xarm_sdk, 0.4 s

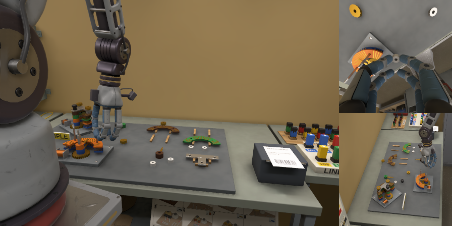R 601 122 110, -17 9 -98, -46 -89 0, 14, tips 19 -13 147, 18 16 148, -18 11 146, -18 -11 146. Base. Camera 84 -312 388, 87 38 -31, 40 -92 1
arm.set_servo_cartesian([600.5, 122.3, 110.2, 180.0, 10.8, -27.5])
arm.set_gripper_position(91)
arm.move_thumb(18.8, -13.2, 147.0)
arm.move_index(18.4, 16.3, 147.5)
arm.move_middle(-18.4, 11.3, 145.9)
arm.move_ring(-18.4, -10.9, 146.0)
base.move(0.0, 0.0, 0.0)

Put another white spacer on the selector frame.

arm.set_servo_cartesian([608.7, 198.3, 138.2, 180.1, 10.8, -48.2])
arm.set_gripper_position(4)
arm.move_thumb(18.8, -9.7, 145.4)
arm.move_index(18.4, 12.8, 146.4)
arm.move_middle(-18.4, 10.2, 145.5)
arm.move_ring(-18.4, -11.6, 146.3)
base.move(0.0, 0.1, 0.0)
